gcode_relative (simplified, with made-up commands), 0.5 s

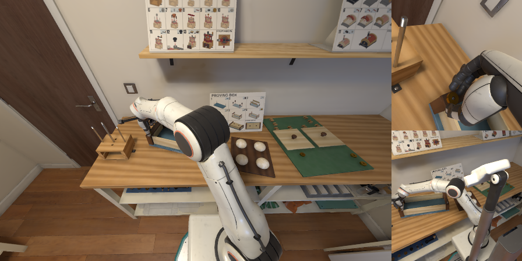R 634 471 1015, -1 -2 -100, 91 41 -1, 30, tips 21 41 177, 34 92 178, 9 92 178, -14 57 93, -30 55 85. Base. Head 0 44. Camera 24 159 1615, 72 0 -70, 0 -100 0

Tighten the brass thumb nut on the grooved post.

G91 G1 X0.3 Y-0.4 Z-0.1 A-0.1 B-0.3 C23.0 S30.7
